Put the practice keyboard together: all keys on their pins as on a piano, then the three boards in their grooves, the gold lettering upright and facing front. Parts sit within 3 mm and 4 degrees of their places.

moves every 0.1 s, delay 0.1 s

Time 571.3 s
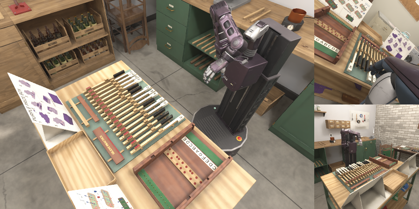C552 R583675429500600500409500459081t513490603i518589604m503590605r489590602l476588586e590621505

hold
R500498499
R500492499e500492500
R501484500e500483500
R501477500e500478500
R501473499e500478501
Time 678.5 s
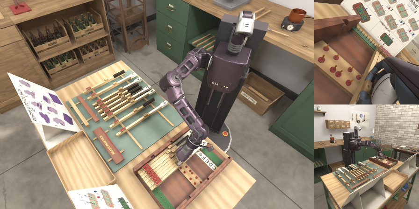C552 R539727336498600501423499436011t514522590i515554592m506537554r492535548l481534544e522654402

hold
Rt499501500i500497499
Rt500500501i500499500
Rt500498500i500502500
Rt500495501i500504500
Rt499491499i499510499m500500502r500500502l500500501
Rm500500505
Rt499496499i499505499m500500505r500499505l501499504
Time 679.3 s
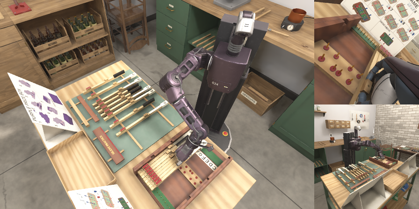C552 R539728336498600501423499436024t514514590i514564592m506537556r492535549l481534544e522654402

Rm500500505
Rr500500503l500500503
Rm500500502r500500502l500500501
R501493501l500500501e501493501
R501484501l500500501e501487502
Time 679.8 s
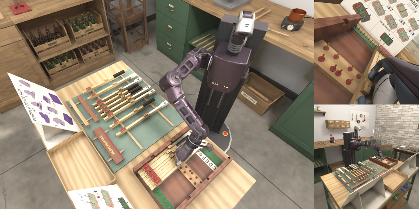C552 R539727336498600501423499436025t513513590i513565591m506537562r492534554l482533548e522653402

R496479507t501501500r500500501
R486477518m500500501
R477482530t500501500l501500501
R470491539
R466498543e467492540
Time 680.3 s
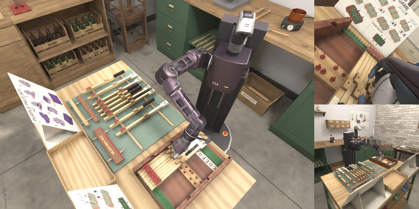C552 R530718347498600500424499436024t514514590i513565591m506537563r492534555l482533550e512646413

R464500544r500499500e469493543
R465501544l500499500
R466501544
R466501545
R466500544500500499500
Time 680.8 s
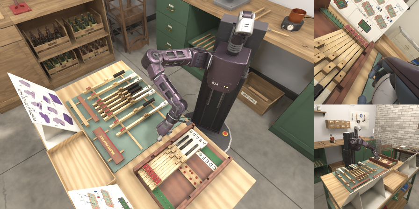C552 R510718371499600500424499436024t513514590i513565591m506537563r492533555l482532550e496646439

R466500543
R466501543e485524564
R465501544e490533568
R465501545e498533566
R466500543e505530561
